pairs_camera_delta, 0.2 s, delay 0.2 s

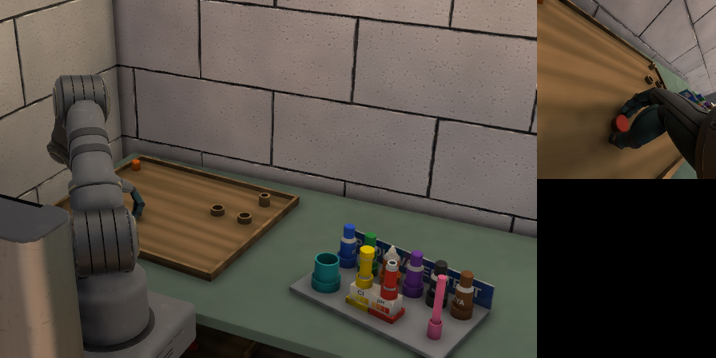R -332 82 1673, -2 90 44, 95 -12 28, 40, tips 13 13 105, 20 66 105, 5 65 105. Base. Camera 1692, 2 -90 -44

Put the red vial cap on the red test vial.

position x=+0 y=+0 z=+0 grip=-14 thumb thumb_x=+0 thumb_y=+8 thumb_z=+0 index index_x=+0 index_y=-7 index_z=+0 middle middle_x=+0 middle_y=-7 middle_z=+0 | base forward=+0 left=+0 turn_left=+0.0
